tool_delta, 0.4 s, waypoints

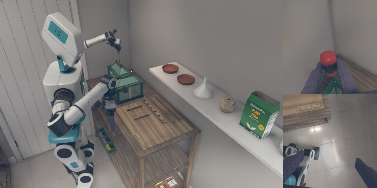R -162 817 934, 0 100 0, 15 0 -99, 128. L -225 829 2027, 21 70 68, 95 0 -30, 33. Base. Camera 1159, 0 56 83, 100 0 0

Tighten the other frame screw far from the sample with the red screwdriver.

R500500500 L481423472524493479468 B500500500
